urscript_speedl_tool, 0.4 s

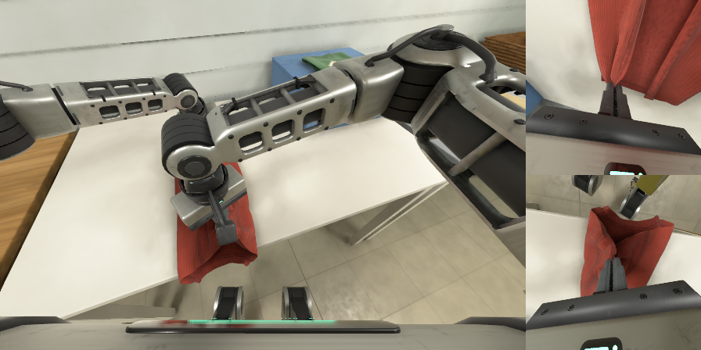R -87 350 158, -2 100 2, -76 0 -65, 2. L -177 384 492, 6 90 44, -95 18 -24, 3. Base. Head 0 52. Camera 1217, 0 78 62, 100 0 0

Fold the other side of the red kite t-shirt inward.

speedl(in_tool([-0.016, 0.040, 0.064, 0.00, 0.00, -0.32]), a=5) # right
rq_move(251) # right
speedl(in_tool([0.016, 0.026, 0.030, 0.07, 0.01, -0.01]), a=5) # left
rq_move(253) # left
set_base([0.000, 0.000, 0.000])
set_head([0.00, 0.00])
